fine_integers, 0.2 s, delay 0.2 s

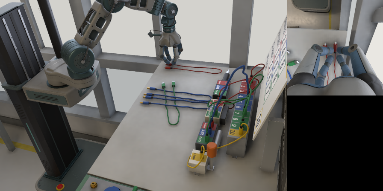R 493 313 894, 0 0 -100, 68 74 0, 19, tips 0 -19 158, 20 0 157, 0 19 158, -20 0 157. Base. Camera 938 -900 1634, -37 72 -59, 92 38 -12
49311,31312,89407,11374,29272,-38,1898,0,-1896,15760,1980,0,15728,0,1902,15762,-2015,0,15720,0,0,0

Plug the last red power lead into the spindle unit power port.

49230,31302,88307,11551,29203,-46,1365,0,-1761,15710,1798,0,15678,0,1563,15639,-1826,0,15670,-4,1,2
